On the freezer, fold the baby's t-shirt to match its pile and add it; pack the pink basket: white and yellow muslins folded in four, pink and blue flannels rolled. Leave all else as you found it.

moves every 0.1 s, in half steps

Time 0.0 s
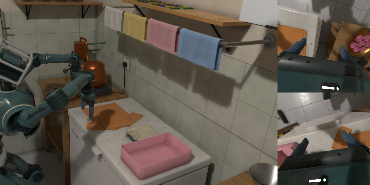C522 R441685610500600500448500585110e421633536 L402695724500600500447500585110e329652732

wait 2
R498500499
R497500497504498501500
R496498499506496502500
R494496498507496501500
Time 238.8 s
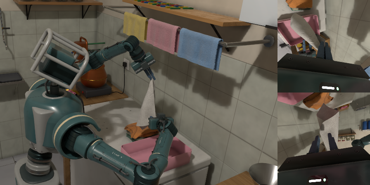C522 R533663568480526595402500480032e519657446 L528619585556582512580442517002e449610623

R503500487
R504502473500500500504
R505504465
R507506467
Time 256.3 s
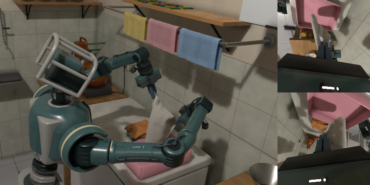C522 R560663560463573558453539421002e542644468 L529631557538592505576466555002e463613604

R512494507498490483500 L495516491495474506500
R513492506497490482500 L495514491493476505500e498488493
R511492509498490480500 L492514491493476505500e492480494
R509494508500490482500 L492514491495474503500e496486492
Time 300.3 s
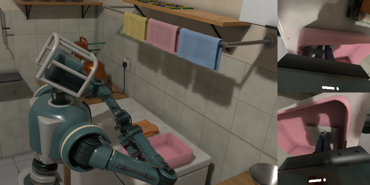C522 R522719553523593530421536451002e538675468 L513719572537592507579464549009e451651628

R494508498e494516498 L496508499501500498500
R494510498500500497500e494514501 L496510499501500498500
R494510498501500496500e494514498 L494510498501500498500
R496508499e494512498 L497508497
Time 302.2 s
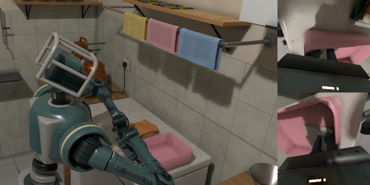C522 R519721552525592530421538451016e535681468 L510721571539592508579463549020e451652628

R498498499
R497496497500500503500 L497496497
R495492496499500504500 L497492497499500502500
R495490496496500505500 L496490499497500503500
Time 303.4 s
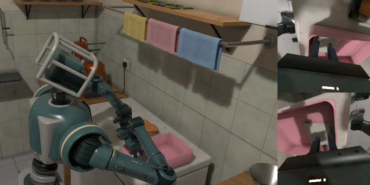C522 R516709550511597522417521448026e537676471 L508709569526597500583478552026e450646629

R503458503494500508504 L503458503494500511504
R502456501495500509500 L503458503494500511500e500472497
R503460500495500509500 L503460500495500509500e498472499
R503476500 L501474498e501488498
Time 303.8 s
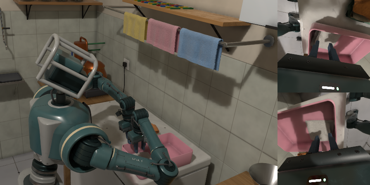C522 R517701550506598518416515448030e539672474 L508701569520598496584485552030e449641629

R502492501499500502500
hold
hold
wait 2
B500501500
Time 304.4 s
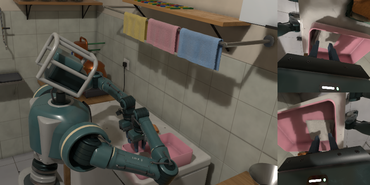C522 R517700550505598518416514448030e539671475 L508700569519598496584486552030e450641629

B500504500
B500507500
B500511500
B500515500
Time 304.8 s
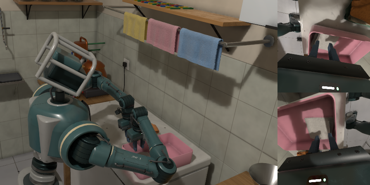C522 R515700554505598518416514448030e537671477 L507700572519598496584486552030e448641631

B500519500
B500522500
B500524500
B500527500
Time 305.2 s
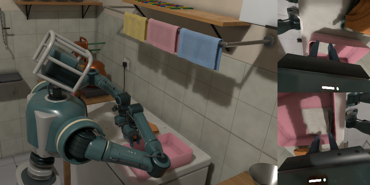C522 R510700562505598518416514448030e532671485 L501700581519598496584486552030e443641639

B500530500
B500532500
B500534500
B500536500
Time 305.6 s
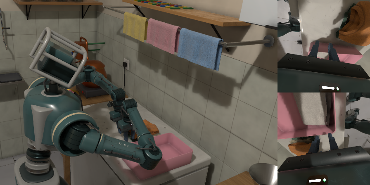C522 R502700574505598518416514448030e525671497 L494700593519598496584486552030e436641651

B500537500
B500538500
B500537500
B500538500
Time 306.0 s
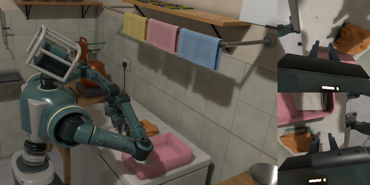C522 R494700588505598518416514448030e516671511 L485700607519598496584486552030e427641665

B500538500
B500537501
B500536501
B500535500
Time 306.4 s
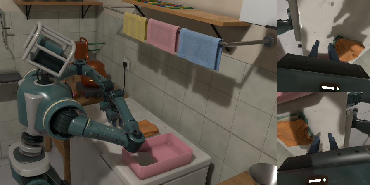C522 R485700603505598518416514448030e508671525 L476700621519598496584486552030e418641679

B500533500
B500530500
B500528500
B500525500
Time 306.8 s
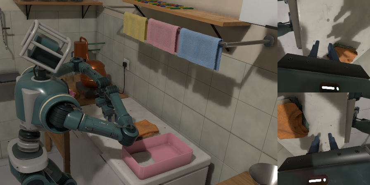C522 R478700614505598518416514448030e501671537 L469700633519598496584486552030e411641691

B500522500
B500519500
B500516500
B500512500
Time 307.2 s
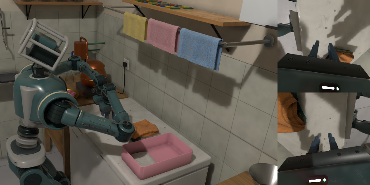C522 R474700621505598518416514448030e496671544 L465700640520598496584486552030e407641698

B500508500
B500504500
hold
hold
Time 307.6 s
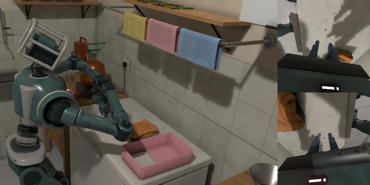C522 R473700622505598518416514448030e495671546 L464700641519598496584486552030e405641700

L499474517506500489500
L499448536513500477500
L500436541514502473500
L499438538514502473503
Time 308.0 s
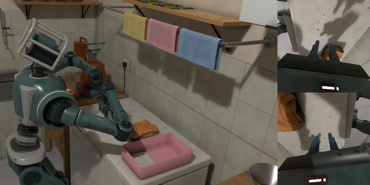C522 R473700622505598518416514448030e495671546 L464689648535594504581468550030e399636703

L501442540514500473500
L501442540516500474500
L499442538516500474500
L501444537514502473500e456478513
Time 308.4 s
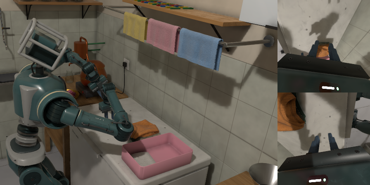C522 R473700622505598518416514448030e495671546 L464676656553584514572447545033e390631707

L501446537514502473500
L502446535516500474500
L503446534516500474503
L503448534514500473500
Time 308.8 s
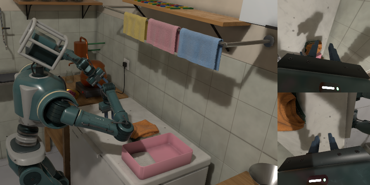C522 R473700622505598518416514448030e495671546 L464664664569569523560429537036e381628710

L502448533514500473500
L502450533516500474500
L503452531516500474500
L503452531516500474500
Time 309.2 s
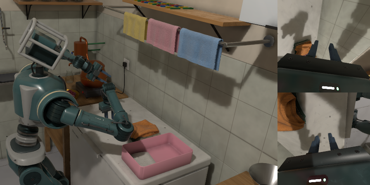C522 R473700622505598518416514448030e495671546 L465653671581551530544415527036e373629712

L503452531516500474500
L503454531516500474500
L504456529516500474500
L504456529516500474500e472508503
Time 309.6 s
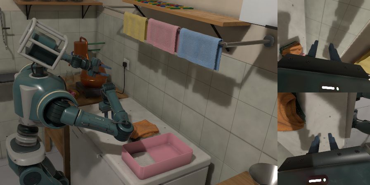C522 R473700622505598518416514448030e495671546 L465643677589530535526405516036e366631713

L503458528516500474500e469506503
L503456528516500474500
L504456527516500474500
L507456526514500473500
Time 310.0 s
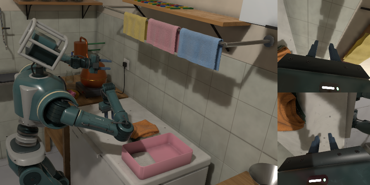C522 R473700622505598518416514448030e495671546 L466633684592508537507400504036e360633713

L507458524514500473500
L507458524516500474500
L508456522516500474500
L509456520516500474500
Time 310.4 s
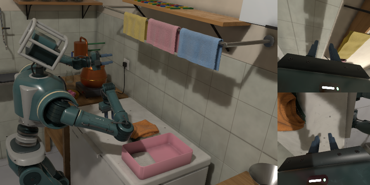C522 R473700622505598518416514448030e495671546 L468624688592485537487401492036e358637714

L512456520514500473500
L510456519514498473500
L510456519514498473500
L512456517516498474500
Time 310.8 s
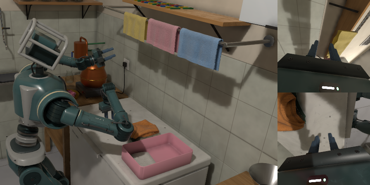C522 R473700622505598518416514448030e495671546 L470615692587466535471406482036e360640714

L512458517516498474500e518506500
L511458515514498473500e520506501
L511458515516498471500e524502499
L513462513515498476500e524504499
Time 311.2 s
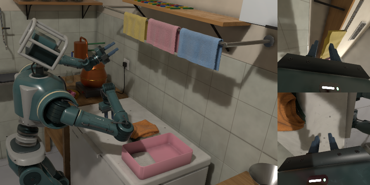C522 R473701622505598518416514448030e495671546 L473605696576443530451418469036e364641714

L508474506510498485500
L500492503502500494500
L499498502
L500500500
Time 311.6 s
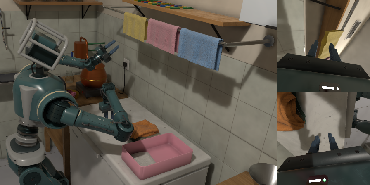C522 R473700622505598518416514448030e495671546 L473603697574439529447421468036e366642714

hold
R499500502
R495498506502496501500
R490498512505490504500e502494501
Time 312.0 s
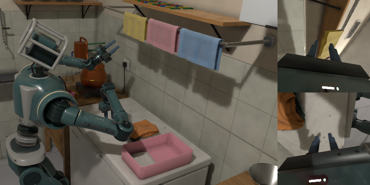C522 R472700623504598519417514446030e495671546 L473603697574439529448421468036e366642714

R482496519508486506500e503490500
R477494525512482507500e502488504
R470490530514478509500e503490503
R465488533517474511500e502488507
